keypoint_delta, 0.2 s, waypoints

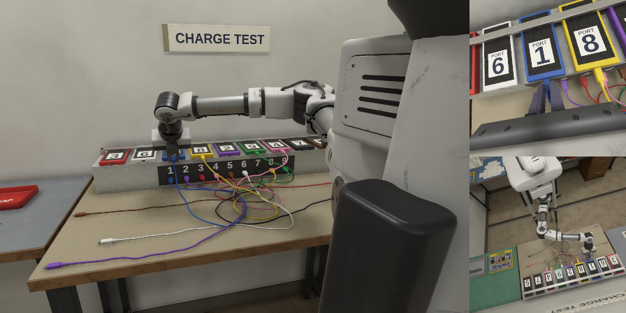R -201 292 814, -13 82 56, 97 0 22, 11. Base. Camera 410, 0 33 94, 100 0 0

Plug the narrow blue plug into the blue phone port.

R499500501486500496516500503
